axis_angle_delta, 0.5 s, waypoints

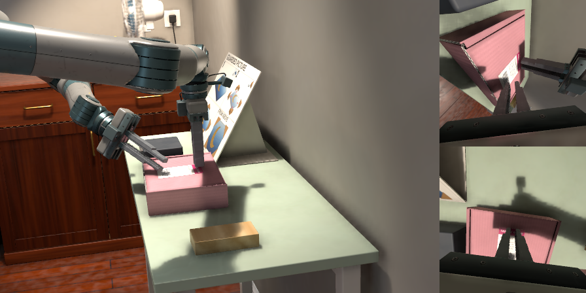R 620 51 83, 0 0 -100, -5 -100 0, 13. L 521 54 87, 66 -60 -45, 55 -2 83, 13. Base. Camera 388 -1498 580, 18 94 -28, 98 -20 -5

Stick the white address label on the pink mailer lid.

right position: 4.9 -2.0 9.2; rotation: 0.88 -0.45 0.16 0.3; gripper: 5.7
left position: -1.2 -2.7 8.1; rotation: -0.11 0.99 0.00 0.2; gripper: 5.8
base: 0.0 0.0 0.0
